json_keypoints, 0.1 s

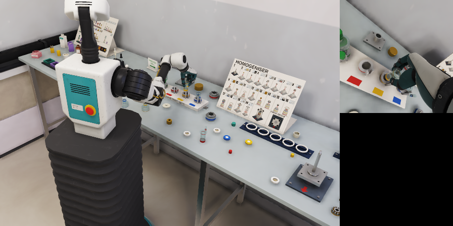R 683 -191 109, 0 0 -100, 94 -35 0, 19, tips 16 27 124, 24 62 126, 7 61 126, -10 43 56, -22 41 51. Base. Camera -966 -653 1017, 79 27 -55, 34 -94 2
{"arm": {"points": [682.2, -191.4, 228.9, 664.2, -184.3, 108.9, 700.9, -198.2, 108.9], "thumb": [15.7, 27.0, 124.3], "index": [24.3, 61.7, 125.6], "middle": [6.7, 60.7, 125.5], "ring": [-10.2, 43.1, 55.6], "little": [-21.8, 41.3, 51.1]}, "base": [0.0, 0.0, 0.000]}

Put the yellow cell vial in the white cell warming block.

{"arm": {"points": [682.2, -191.4, 229.4, 670.9, -186.8, 109.4, 693.9, -195.5, 109.4], "thumb": [15.8, 39.2, 121.4], "index": [23.4, 57.0, 124.3], "middle": [5.7, 51.7, 121.5], "ring": [-10.4, 43.5, 55.3], "little": [-21.4, 41.1, 51.6]}, "base": [0.0, -0.1, 0.000]}
